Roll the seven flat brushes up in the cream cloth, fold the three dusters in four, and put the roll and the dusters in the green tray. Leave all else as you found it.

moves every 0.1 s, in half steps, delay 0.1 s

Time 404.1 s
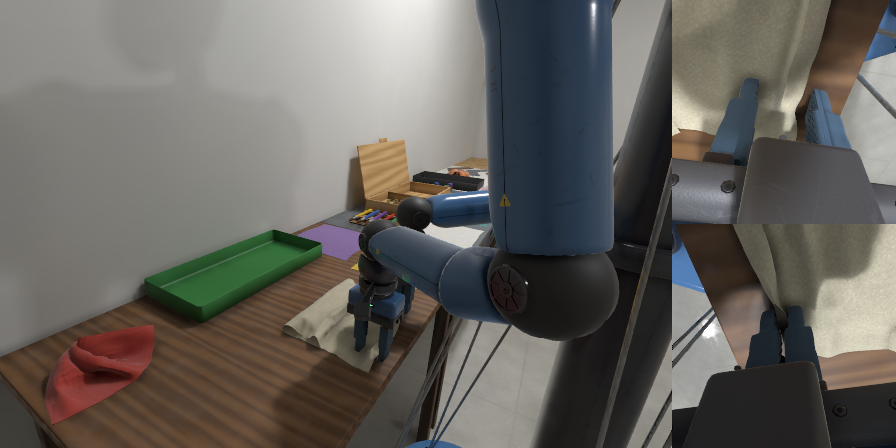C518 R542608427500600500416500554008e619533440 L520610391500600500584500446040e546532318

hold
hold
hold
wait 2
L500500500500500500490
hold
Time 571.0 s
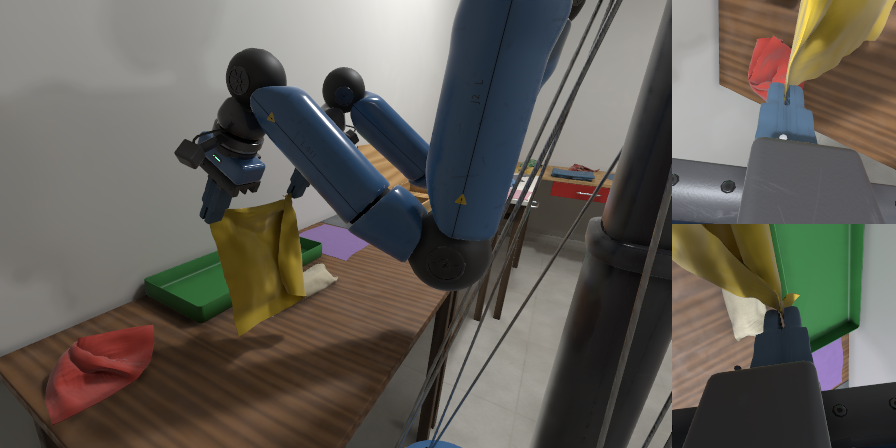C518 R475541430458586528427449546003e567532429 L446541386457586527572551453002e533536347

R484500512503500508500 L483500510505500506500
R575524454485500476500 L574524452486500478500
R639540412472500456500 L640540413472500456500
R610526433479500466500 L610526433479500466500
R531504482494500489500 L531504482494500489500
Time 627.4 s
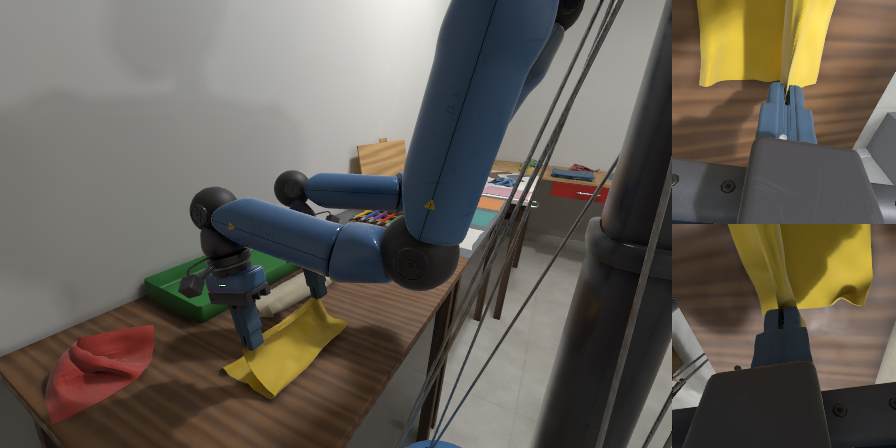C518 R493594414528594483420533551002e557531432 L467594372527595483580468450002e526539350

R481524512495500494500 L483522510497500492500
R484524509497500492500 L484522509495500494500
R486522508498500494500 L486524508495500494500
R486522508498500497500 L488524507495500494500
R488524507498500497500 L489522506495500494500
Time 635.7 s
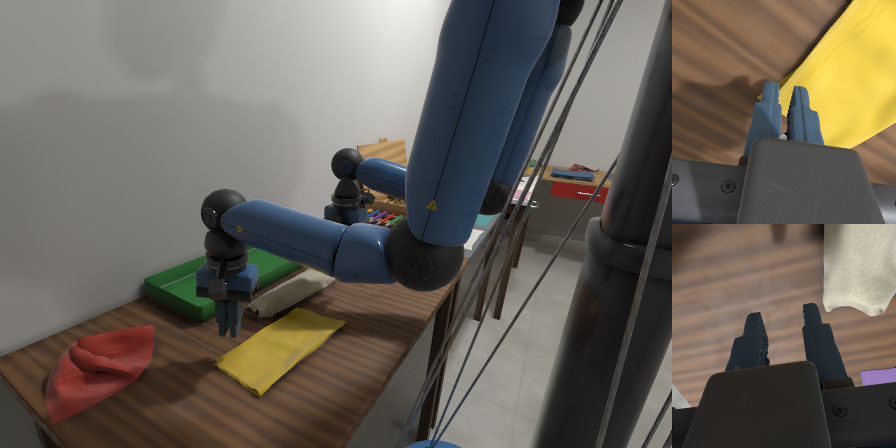C518 R508587451501600499416501554030e586539438 L455597387497600502600503498012e528539350

R530496540 L540486530500468497505
R529496538 L541488532500468497500
R527496537 L543488531500468497504
R525498534 L543490531500468497500
R523498530 L543492531500470497504
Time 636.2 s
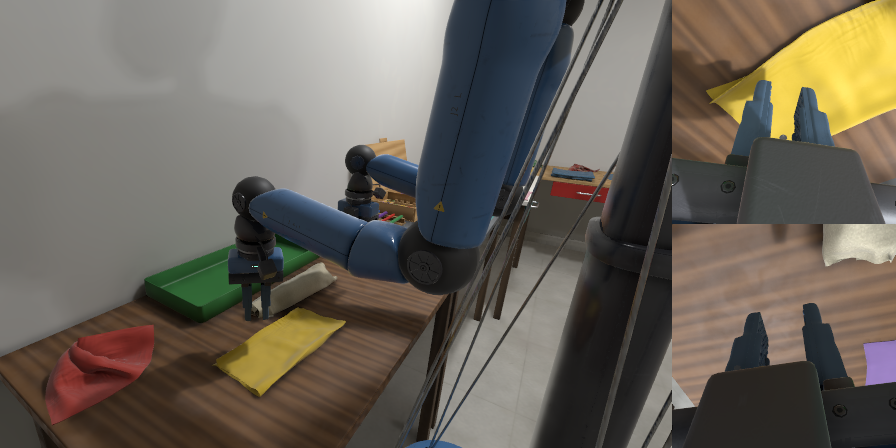C518 R516586461501600499416501554030e591539437 L466594396498600501596501529021e532539349

R519498526 L540494530500470497500
R517498522 L537498530500470497500
R512498516 L537502530499474498500
R507498510 L539504529497478500504
L539508529498478501500
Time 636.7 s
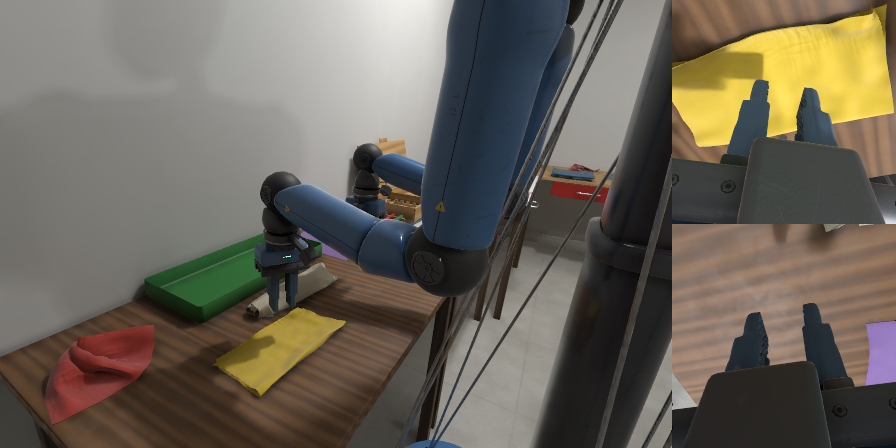C518 R520586467501600500416501554030e592539437 L477594404499600500585501552029e534539348

L540514530500478503500
L543516531497478502500
L541518532497478502503
L538518531498478501500
L538518527498480501500
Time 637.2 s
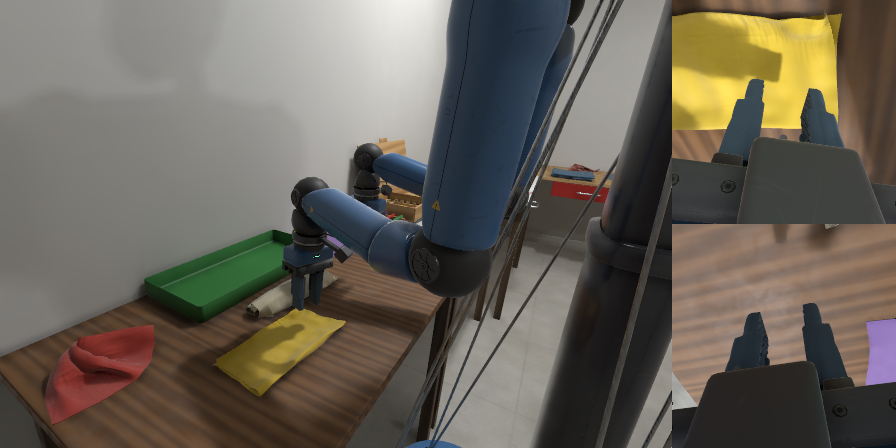C518 R520586467501600500416501554030e592539437 L488598412497600497572504569032e535539348

L532516523500482503500
R500500500 L527514520500482503504
L518510514500484500500
L512506509500488500500
L505502504500492500500
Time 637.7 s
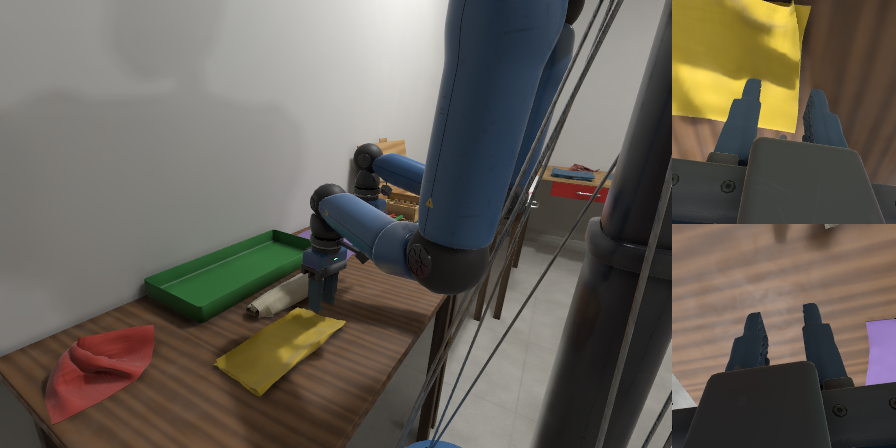C518 R520586467501600500416501554030e592539437 L494602417496600495561506579036e534539349

hold
L500500500
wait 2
L500504500500498500500
L500510500500494500500
L497516500500492500500
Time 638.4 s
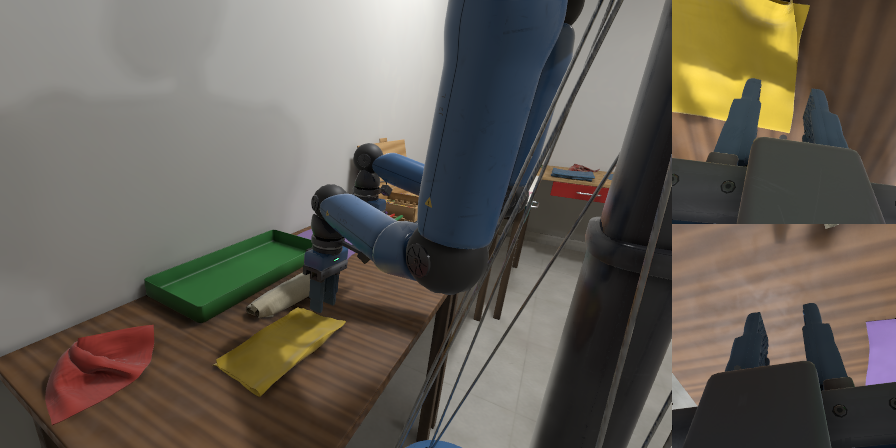C518 R520586467501600500416501554030e592539437 L495602417496600495559506581036e534539349

L497520500500492500500
L497522500501492502500
L496522501501490502497
L497518500500492500500
L498510501500494500500
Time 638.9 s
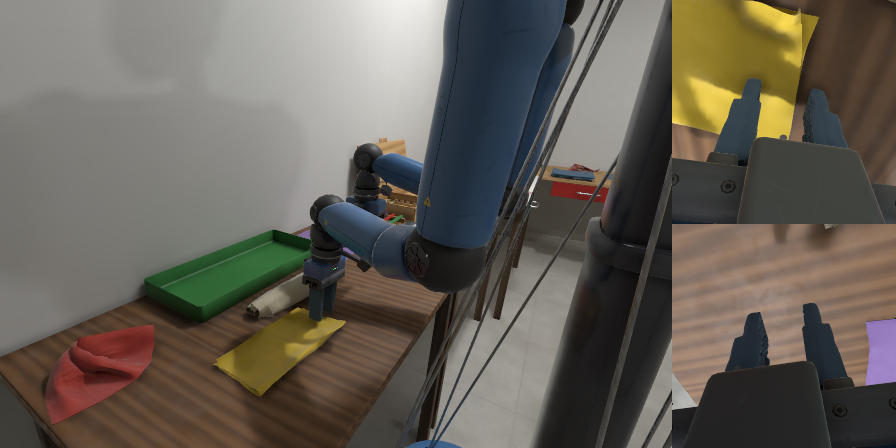C518 R520586467501600500416501554030e592539437 L494608417496600495551506586034e534539350

L500506500
hold
hold
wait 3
L500500500
L500504500
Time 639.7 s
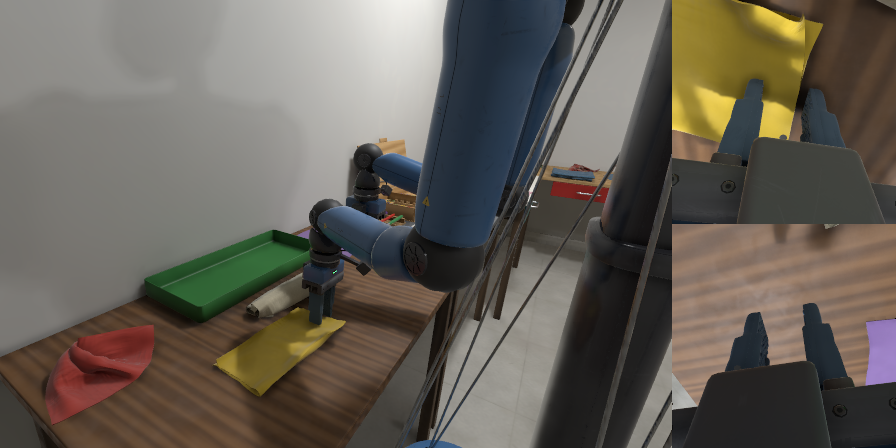C518 R520586467501600500416501554030e592539437 L494610417496600495549506587033e534539351

L500506500
hold
hold
hold
L499504498500498500494
L498504497
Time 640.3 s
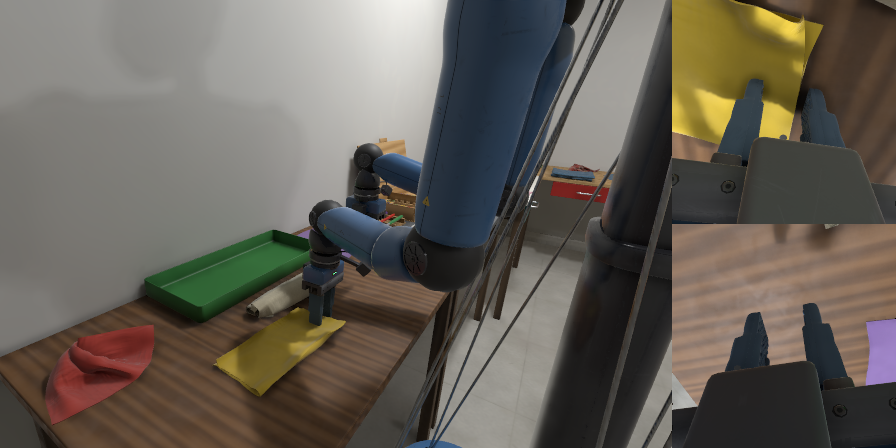C518 R520586467501600500416501554030e592539437 L494610417496600495549506587033e534539351

L496504495498500501487
L495504494
L497504492500500500492
L497504492
L498504494500500500495
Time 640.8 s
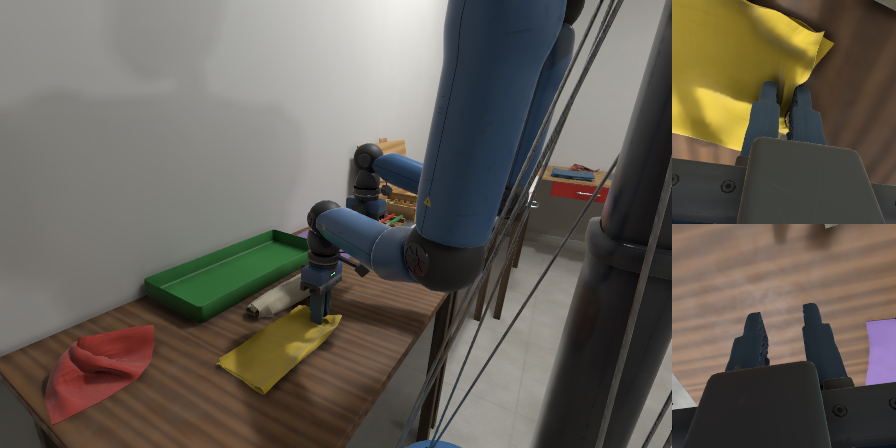C518 R520586467501600500416501554030e592539437 L493610416496600495549506587012e534539350

L497504492
L497506492
hold
L500504493
L500506493
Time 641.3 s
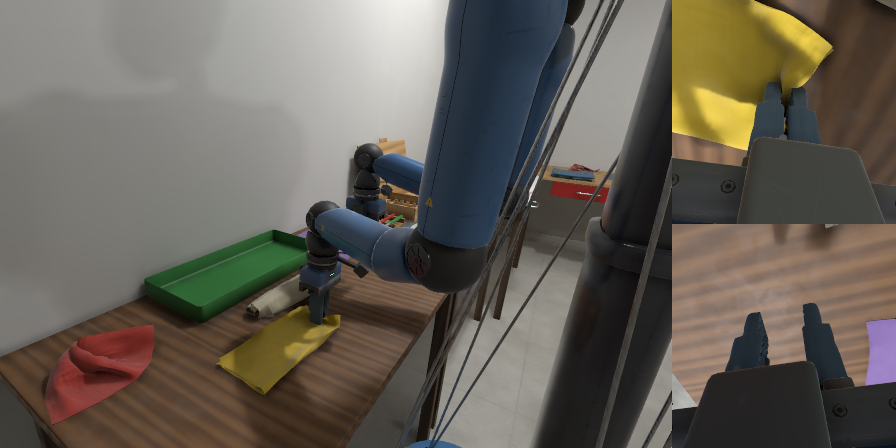C518 R520586467501600500416501554030e592539437 L493610415496600495549506587007e534539350

L499506496
L500506497498500501500
hold
hold
hold
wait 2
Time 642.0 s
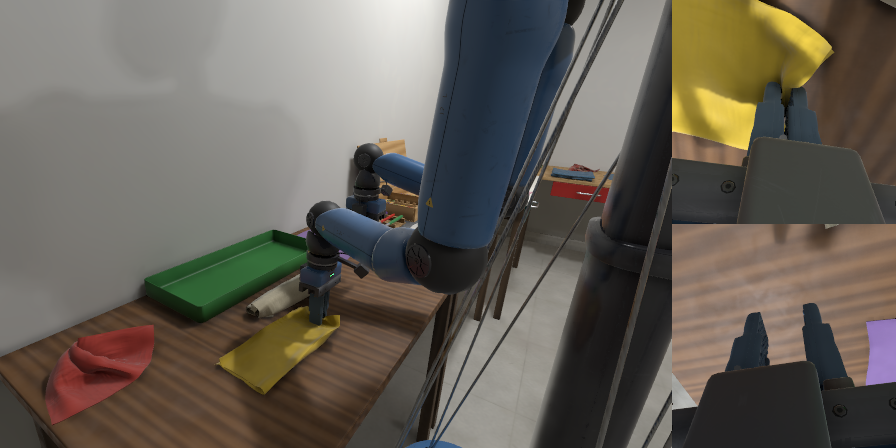C518 R520586467501600500416501554030e592539437 L492610415496600495549507587007e534539350

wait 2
L499502498500500500497
L500504497499500498500
hold
L500502497499502498500
L499498496
L498494494502502499500
L494486492503500498500
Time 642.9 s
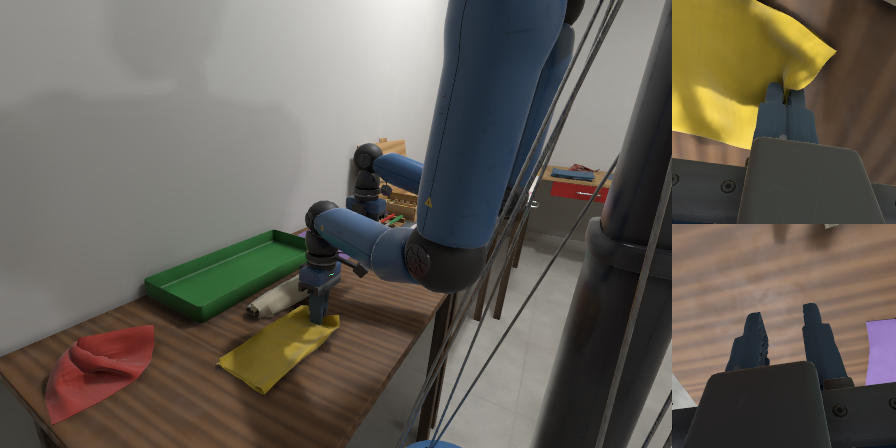C518 R520586467501600500416501554030e592539437 L492610415497600494550507586004e534539349

L492480489503500498500
L490476487503502498490
L490474487503502498500
L490474487503500498500
L492476489503500498500
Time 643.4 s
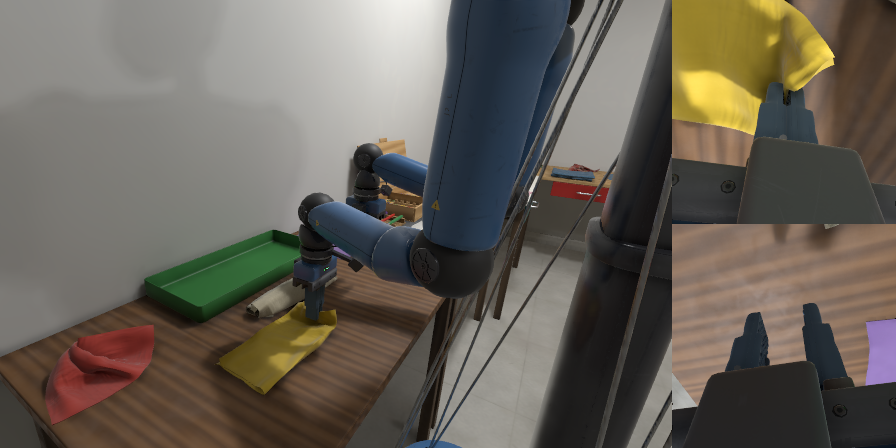C518 R520586467501600500416501554030e592539437 L490603412499600498551502586004e536540347

L494482492
L497488492502502499500
hold
hold
hold
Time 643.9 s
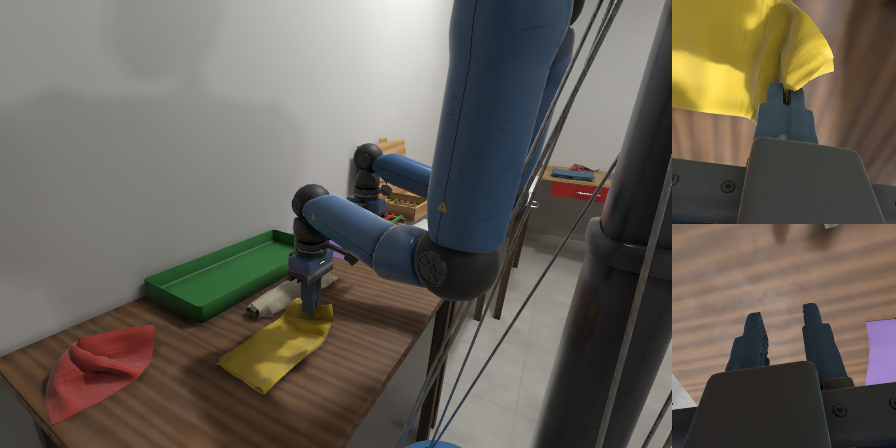C518 R520586467501600500416501554030e592539437 L489600410500600499551500586004e536540346

hold
L496492498504500499500
L494484492506500498500
L491476484506500495500
L486472478506502495500
L484472475506502495500
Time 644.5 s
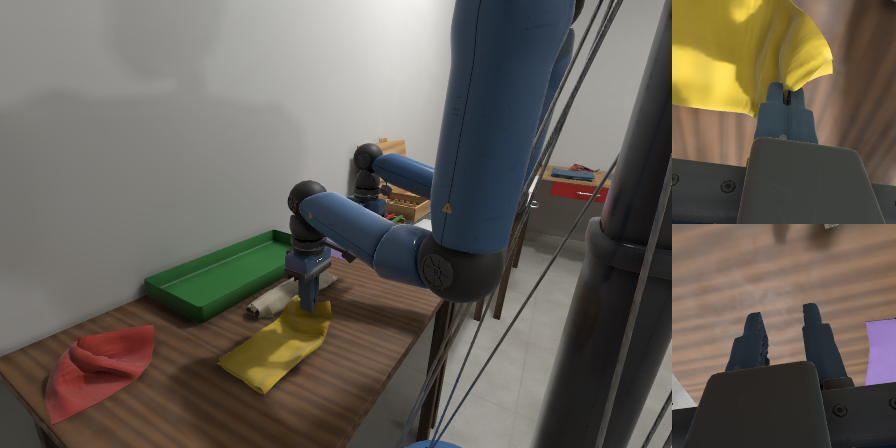C518 R520586467501600500416501554030e592539437 L487596407503600504552495586004e538539344

L484474475506502495500
L482478476509502496500
L481482474511500494500
L480484470510500493500
L479486468511502492500
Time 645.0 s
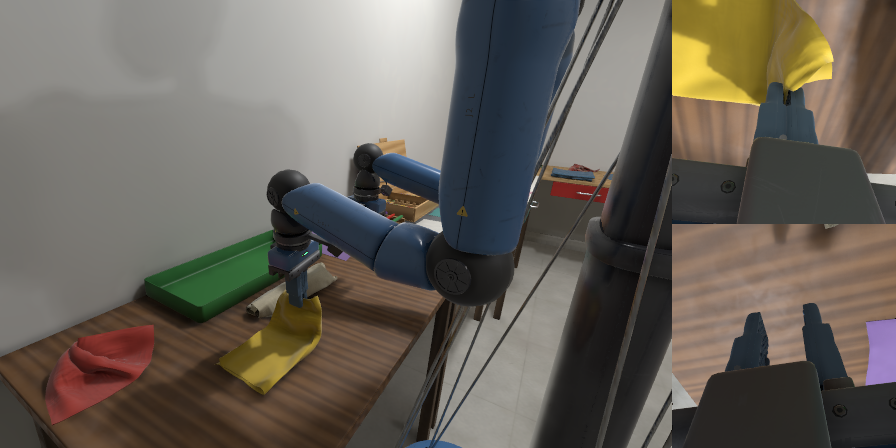C518 R520586467501600500416501554030e592539437 L482590401507599511552487584003e539539343

L479490468512502493500
L478492471512502493500
L480498470512502493500
L479504468512500493500
L479508468512500493500
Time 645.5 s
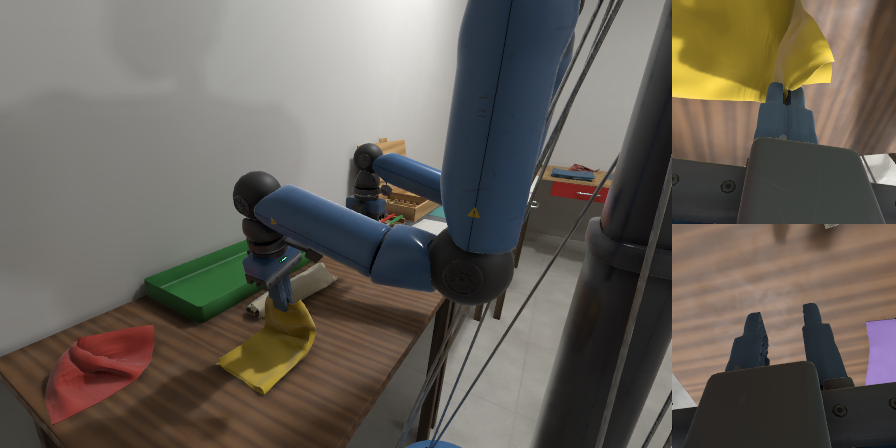C518 R520586467501600500416501554030e592539437 L477588393514596522553473581003e539539344

L478510471511502492500
L480512473511502492500
L482514473512502493500
L484518475512502493500
L485520476512502493500
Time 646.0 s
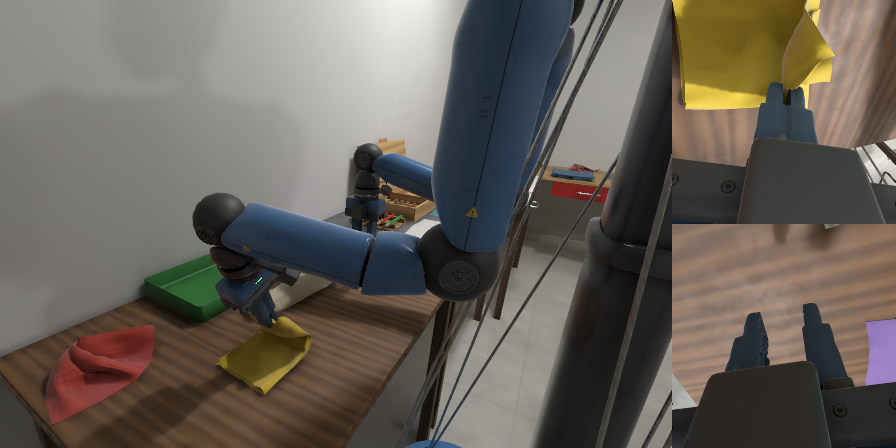C518 R520586467501600500416501554030e592539437 L470591384522591535551459576003e535539346

L486522478512500493500
L487524480512500493500
L490526483511502494500
L489526486511502494500
L489526486510500493500
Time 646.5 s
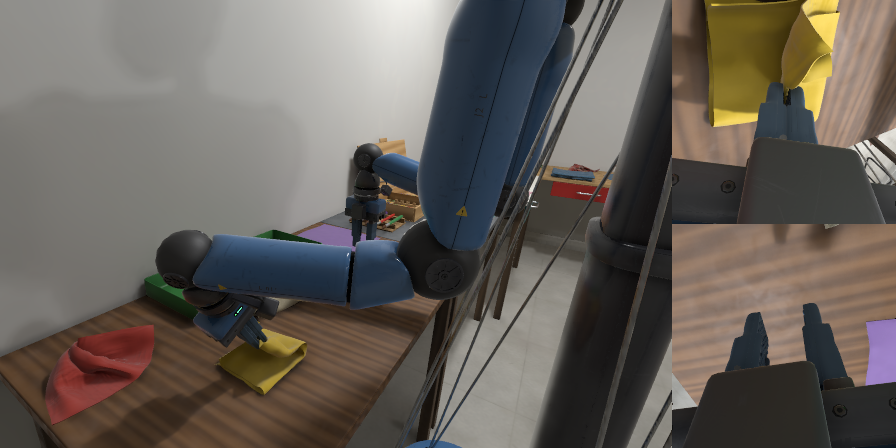C518 R520586467501600500416501554030e592539437 L467597379528585544549448570003e530539346

L491526484510500493500
L492526486509500496500
L492526489509500496500
L496520491508500494500
L498512494506500495500
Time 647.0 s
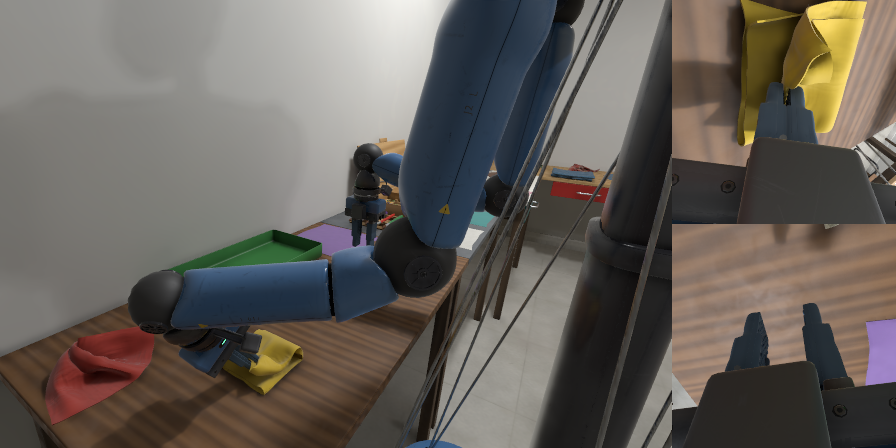C518 R520586467501600500416501554030e592539437 L464606375534578552546438564003e521538345

L499506498
L500502500502500499500
hold
L500498500
hold
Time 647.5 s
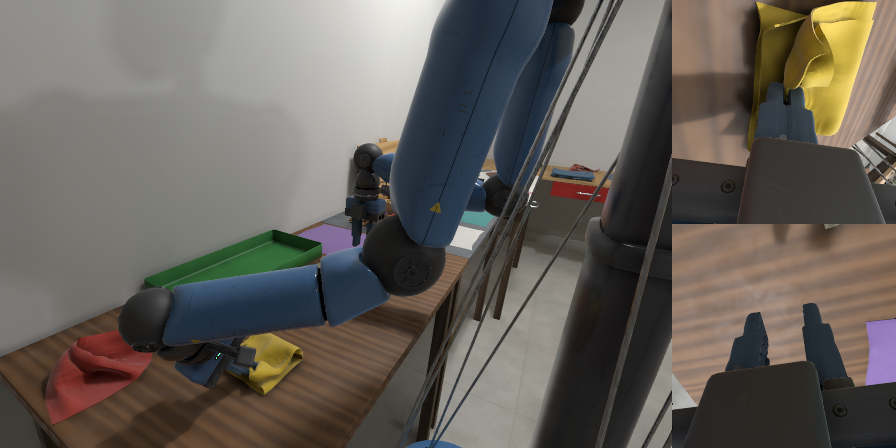C518 R520586467501600500416501554030e592539437 L464607374535577554544436562003e520538345

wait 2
L499498498500500500510
L499498498500500500515
L499496498
L498496497
L495496494
L494498489498500501500
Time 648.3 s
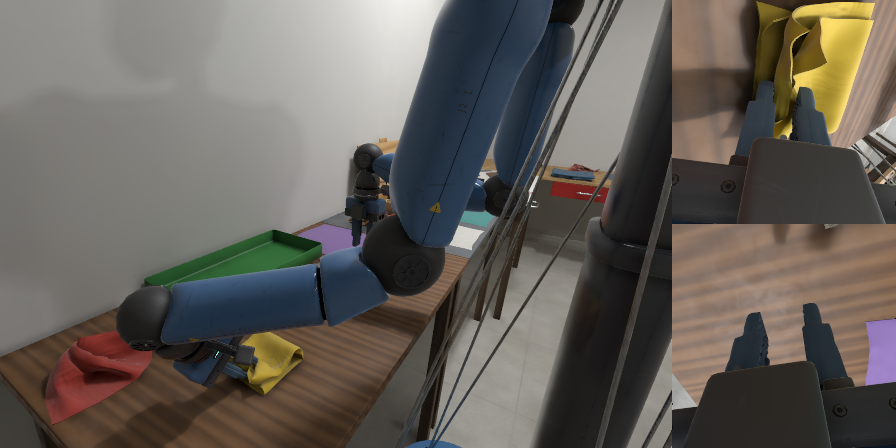C518 R520586467501600500416501554030e592539437 L464606374535577554544436563018e520538345

L492498486497500502500
L490498483497500502500
L488500481495500504500
L491500482495500504500
L491498484495500504500
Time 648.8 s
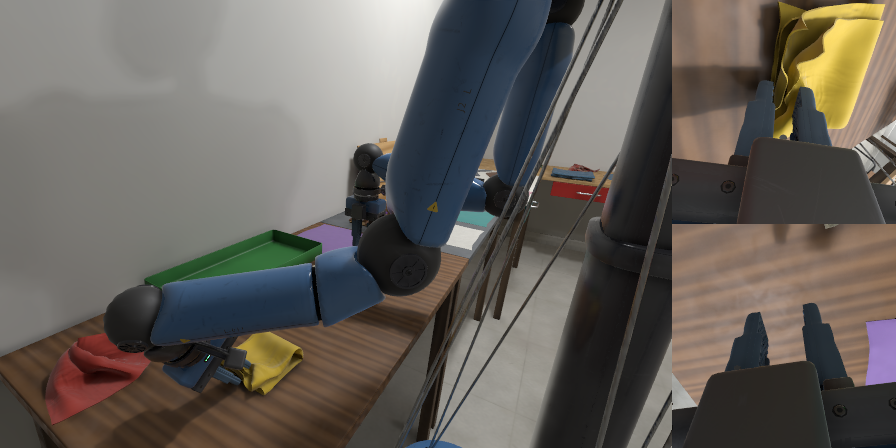C518 R520586467501600500416501554030e592539437 L461606369533579551546439565018e518538344

L491498484495500504500
L490494487492504506500
L490490487488506511500
L492486489484508515500
L491482492484508515500
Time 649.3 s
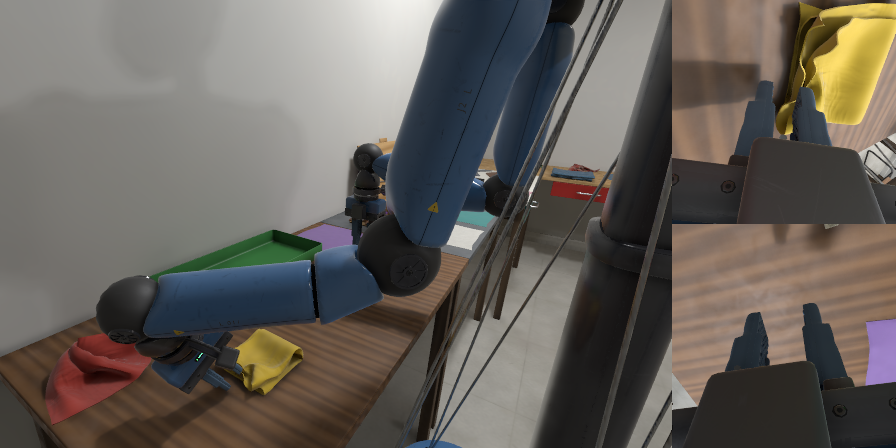C518 R520586467501600500416501554030e592539437 L458604365529585544552448568018e520538345

L490478493484508515500
L492480493484508515497
L493482498486512515500
L493482500488514514500
L492482503487514512500
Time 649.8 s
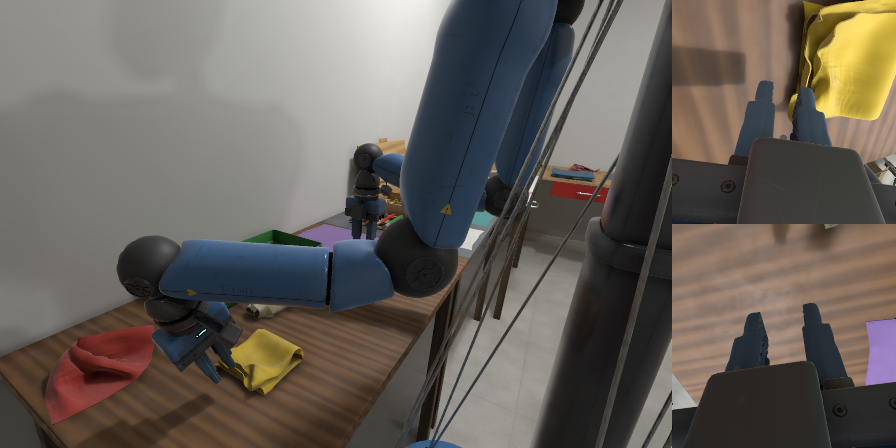C518 R520586467501600500416501554030e592539437 L456599364519594528565466568015e525539346

L491482504487514512497
L491482504487514512500
L492484503488514511500
L494490502490512510500
L496494501492510509500
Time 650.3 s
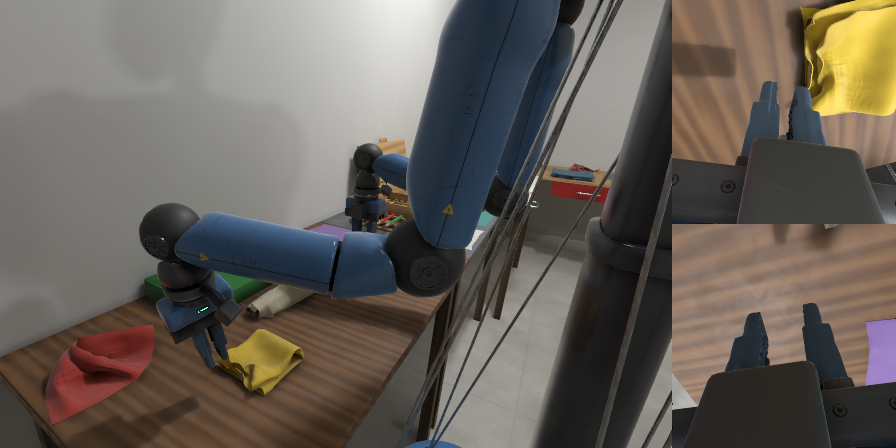C518 R520586467501600500416501554030e592539437 L454595365511598516576481563012e526539347

L498496501
L500498500498502501503
hold
hold
hold
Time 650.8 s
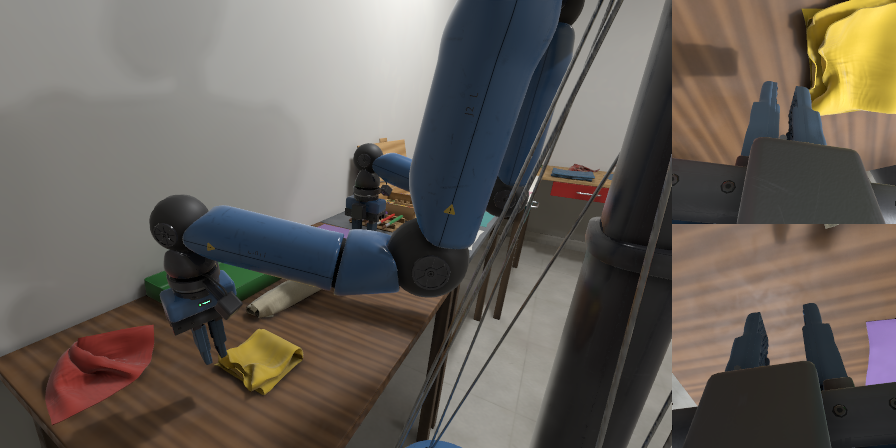C518 R520586467501600500416501554030e592539437 L453594365508599511579487560012e527539347

L500500500500500500495
hold
hold
R500498507501500502495 L502498503501506502503
R501498514501500502491 L505498506500512503506
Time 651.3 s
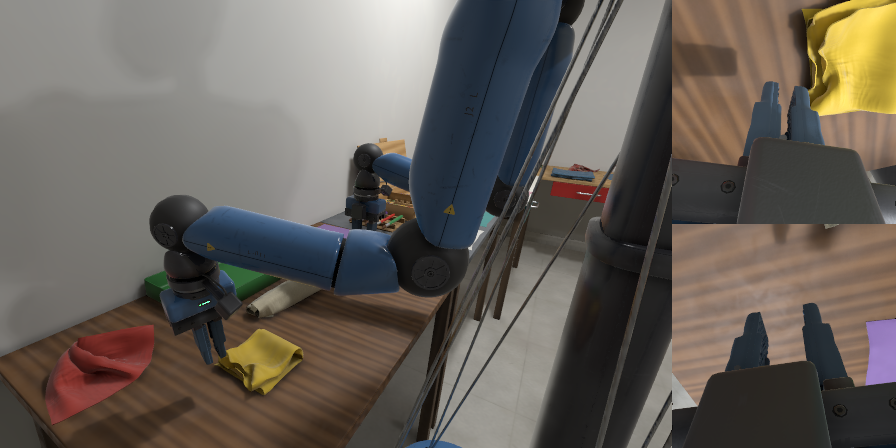C518 R520586467501600500416501554030e592539437 L453594365508599511579487560010e527539347

R504498525 L508496511497518502500
R506498535501500502487 L512492516497520502505
R509498546 L516490521500522503500
R509498553501500502496 L518490524500524503503
R510498560 L520490527498524504500
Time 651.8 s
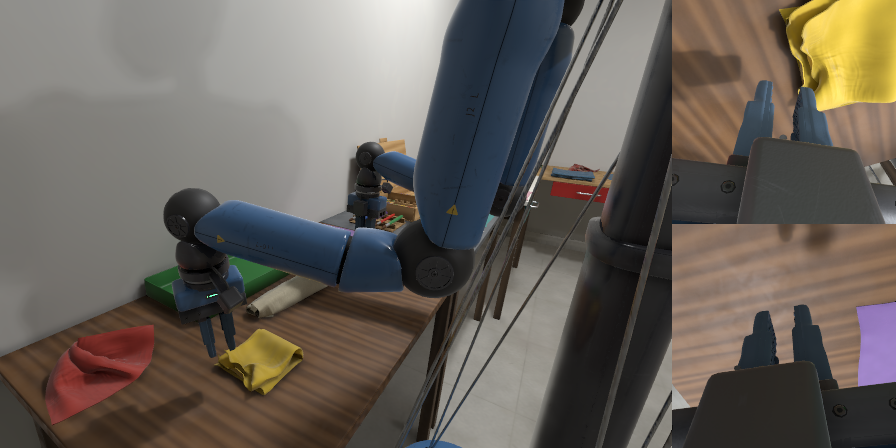C518 R521585475500600501416499554017e591539438 L456592369507599509588490546019e530539347

R509498566501500502496 L523488530498526504504
R509496568 L522486533497526502500
R510498570503500500500 L523486535497526502503
R507498570504500502500 L523488535498528504500
R507498567502500503491 L523486535498528504503
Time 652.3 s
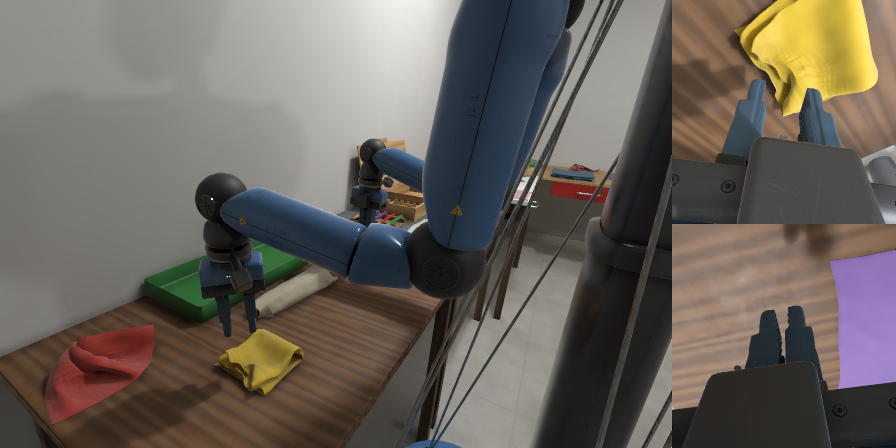C518 R524585495498600502416498554009e585539444 L462589378505600504598494520029e534539347

R507496562 L524486532498526504500
R504498559501500502500 L523488530500526503503
R503502558504500502500 L520490530500526503500
R501504559504500502500 L518488527498524504503
R500506560502500503500 L514490522497522502500
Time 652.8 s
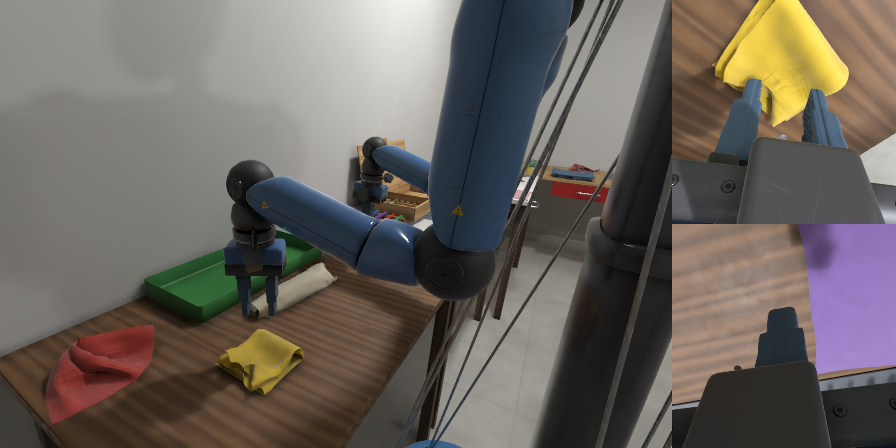C518 R525585510496600503416495554000e582537450 L468586386502600502600498497035e535539346

R500508557 L512494519498520501504
R501508544501500502500 L510496513498518501500
R498506531502500503500 L506496508498514501500
R499502516 L502498503501508502500
hold
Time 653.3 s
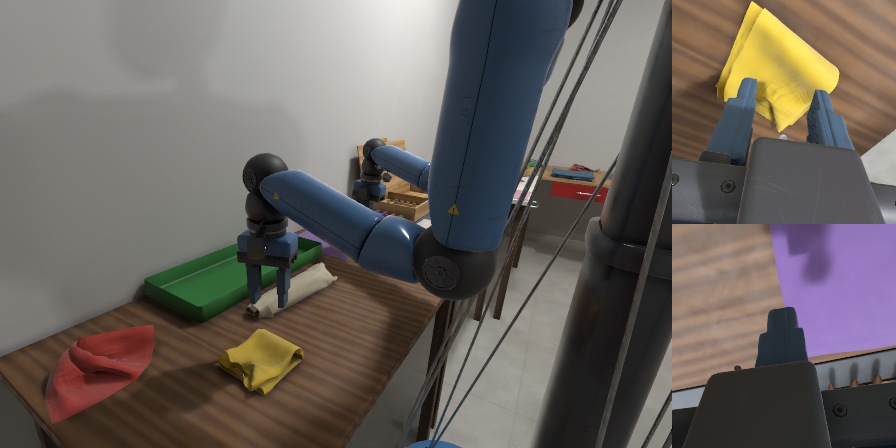C518 R525587524494600504416493554000e578535458 L471584391500600499598500479042e535540346

hold
hold
hold
hold
R500506500499500498500
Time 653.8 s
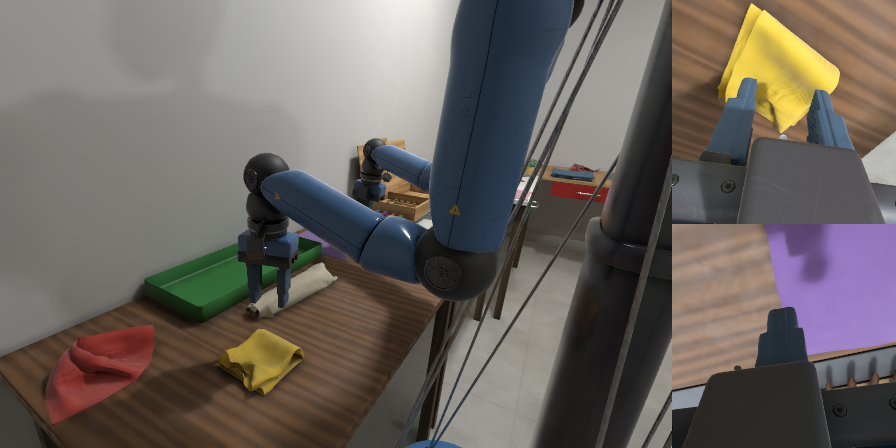C518 R525587524493600504416492554000e578535458 L471584391500600500598500478042e536540346

R498514501
R497524502499500496500
R496534505498500494500
R495542506496500495500
R495544506498500497500
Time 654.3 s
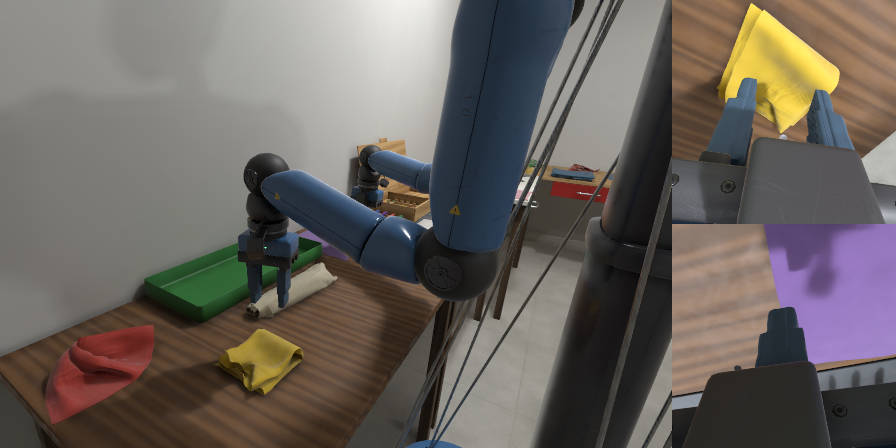C518 R525593525497600503416496554000e576534460 L471584391500600500598500478042e536540346

R496546505498500497500
R496544505498500497500
R496538505499500496500
R498534504499500496500
R498528501
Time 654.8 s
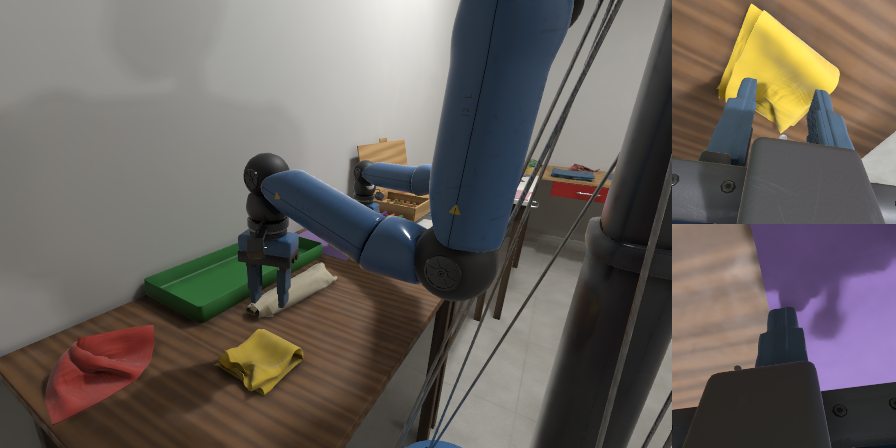C518 R523606527501600500416501554000e572532465 L471584391500600500598500478042e536540346

R502522499
R500516500 L502498503500502500500
R500512500 L506498508500504500500
R502506499 L510500513502506499500
R505504496 L514502519502506499500
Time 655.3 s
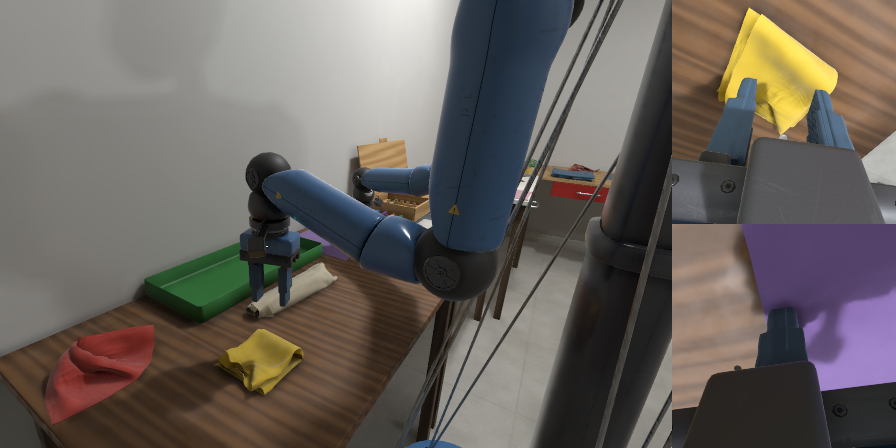C518 R523610527501600500416501554000e571531466 L472584392500600500597500476042e536539346

R510504493 L518502527502506499500
R517504490 L521502532502506499500
R525504484 L525502536503506498500
R532504479 L528504541504506499500
R538504474499500498500 L531504544504506499500
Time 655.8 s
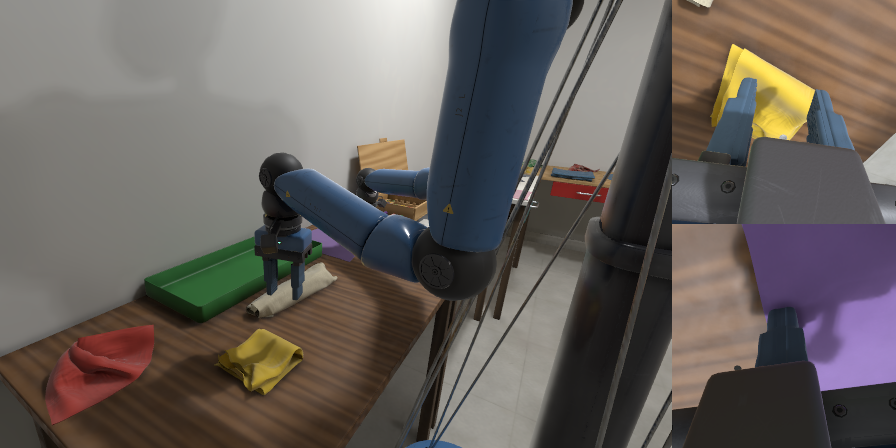C518 R528610524501600501416500554000e575534462 L478585401501600503595500470042e535539346

R544504472 L533504548503508498500
R547504470 L534504552502508499500
R549504469 L535504554502508499500
R549504469 L536502555504508499500
R548504467498500497500 L538504554504508499500
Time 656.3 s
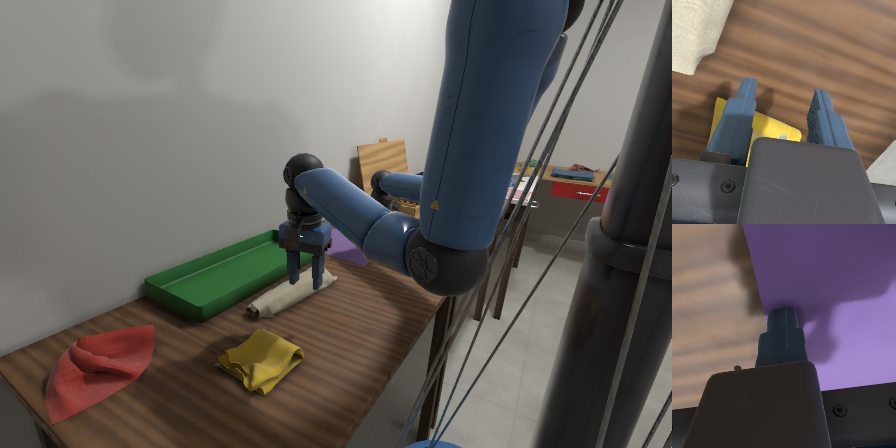C518 R540610516501600500416501554000e584538451 L488586416502600505593500463042e534539349

R546504468 L538504554503506498500
R544504469 L536504555503508498500
R544504469 L536504555504508499500
R544504469 L538504554504508499500
R548504467498500497500 L535504551503508498500
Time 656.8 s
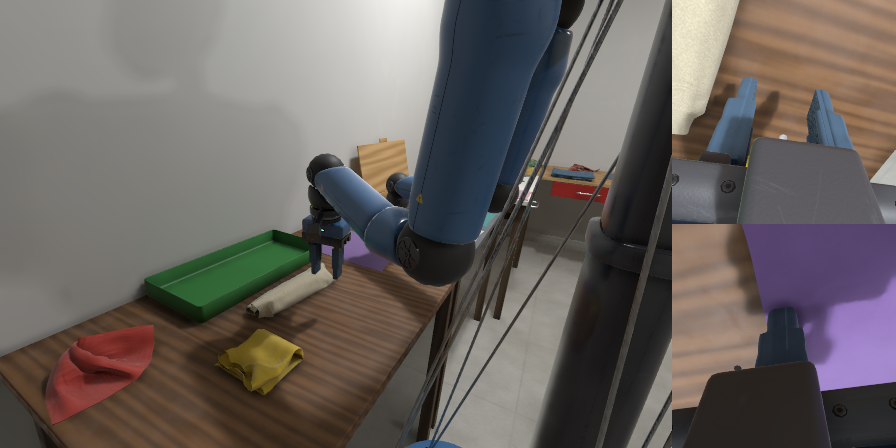C518 R551610508502600500416502554000e592539441 L498587430504600507590500456042e532539355

R548504464 L533504548503508498500
R548504464 L532502546503506498500
R548504464498500497500 L529502543503506498500
R545504464 L526502538504506499500
R544504465 L522502533504506499500
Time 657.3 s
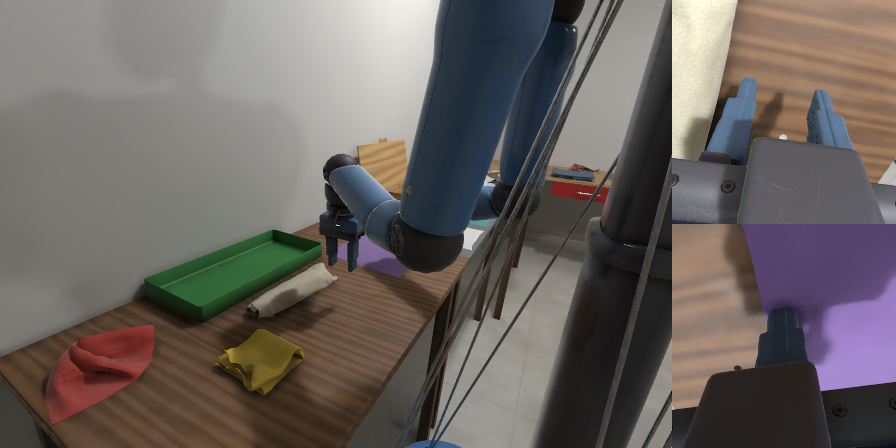C518 R562610500503600498416504554000e597539432 L506588442506599509587499451042e530538361

R539504469498500497500 L519502528502506499500
R534504475 L514502522502506499500
R524504482 L510500517502506499500
R515504486 L507500510502504499500
L504500505
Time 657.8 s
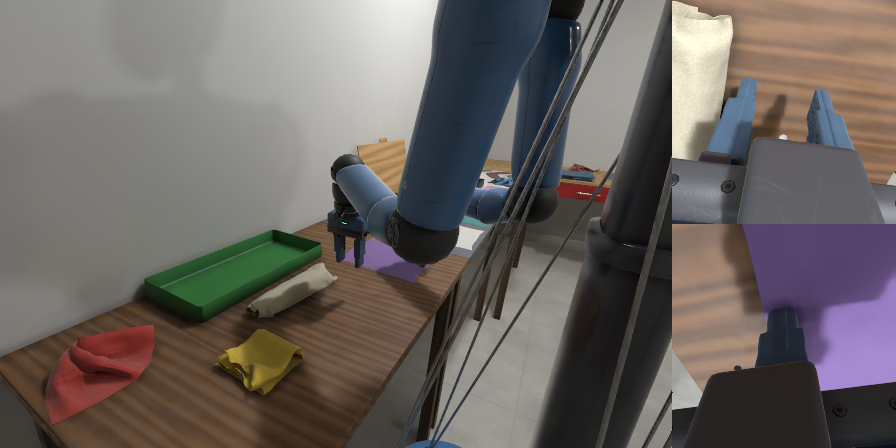C518 R570610494504600498416505554000e600539424 L511589448507599511584500446042e530537365

hold
hold
R505500496 L504500505
R503492498499500498510 L507500512
R501480504499500498508 L513500520
R498468511500500500513 L519500528502500499500
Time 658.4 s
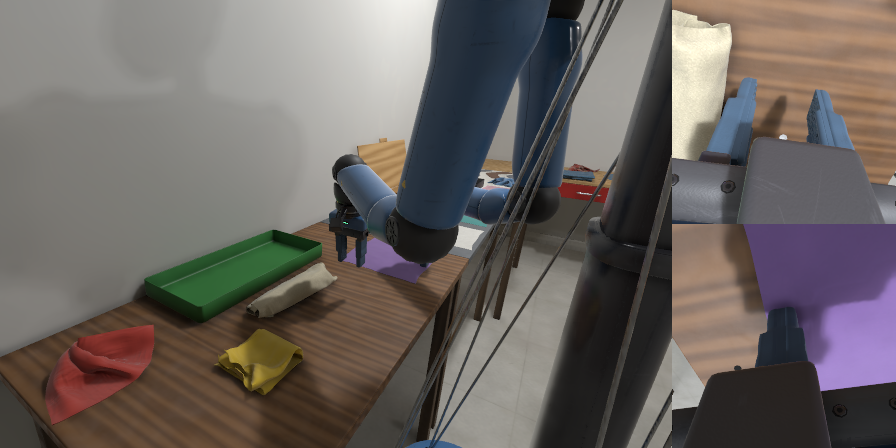C518 R571610493505600497416506554000e601538423 L512589449508599511584500446042e530537366

R497460520 L524502539
R496456528501500502514 L528504544
R493460535 L531502549
R493466538501500502504 L532502553502500499500
R491474539 L535502557
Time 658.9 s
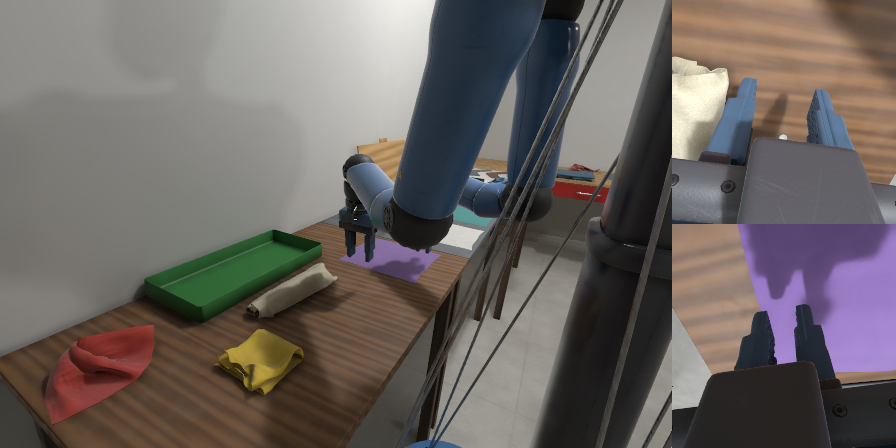C518 R569598500504600498416504554024e598539429 L519590462508599512584500446042e530533378

R489480543501500502505 L537502557
R485482551 L536504555503500500500
R483484555501500502504 L535504554
R480486557 L533502550502500499500
R480488557501500502505 L527500547
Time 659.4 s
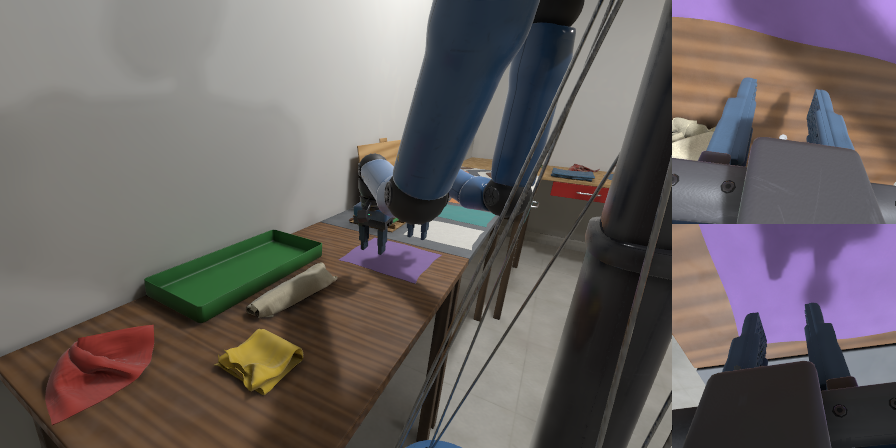C518 R566593514503600499416503554033e593539442 L529591477508599513584500446042e532527391

R482488553 L524502539502500499500
R485490546501500502504 L521502532
R488492534 L517500522502500499500
R493494520501500502500 L510498513
R496498508 L504500505
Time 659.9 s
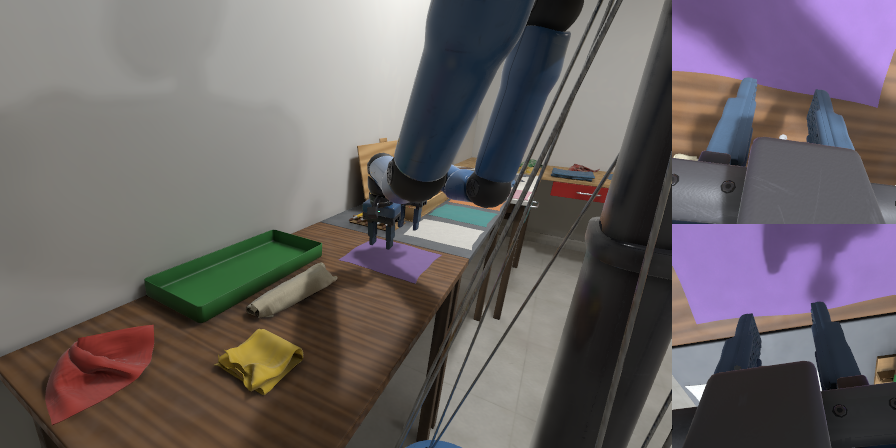C518 R562591526501600500416501554042e589538452 L535591486509599514584500446042e534522399

hold
L500498500
hold
L500500500
R500504500 L498506501
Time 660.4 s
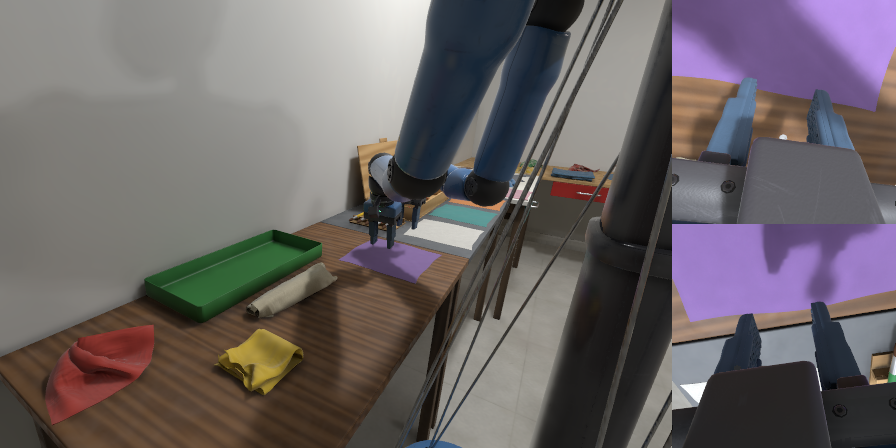C518 R561591527501600500416501554042e589538452 L535591486509599514584500446042e534522399

R501512502 L498510501
R501520502 L500518503502500499500
R501528502 L501528504
R501534502501500502500 L500534503
R501540502 L498536504
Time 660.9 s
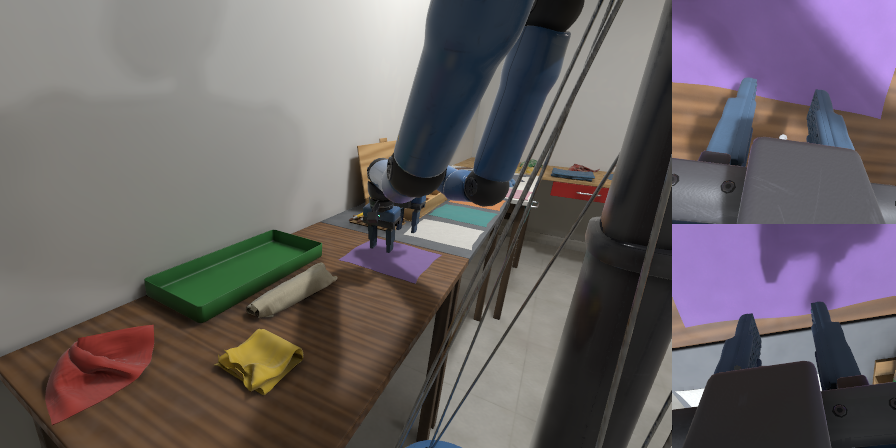C518 R561595527501600500416501554042e589538452 L535596487510598515584500446042e534521400

R501542502 L499536506
R500538503 L499536506503500500500
R500534503 L499534506
R501532502 L500530503
R500522500501500502500 L500520503
